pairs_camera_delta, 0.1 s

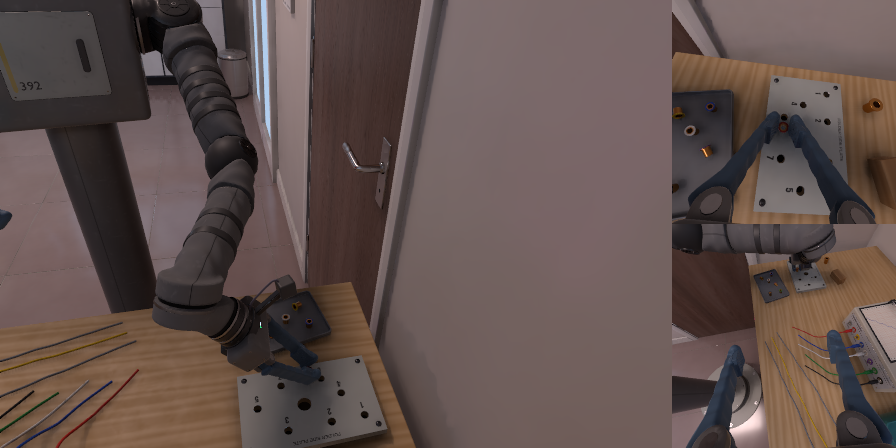R -505 28 608, 69 55 47, 16 51 -84, 124. L -46 236 715, 59 56 58, 20 60 -78, 14. Camera 668, 6 -80 -59

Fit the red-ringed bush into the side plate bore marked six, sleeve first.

R: position x=+0 y=+0 z=+0 | L: position x=+10 y=+2 z=+3 grip=-14
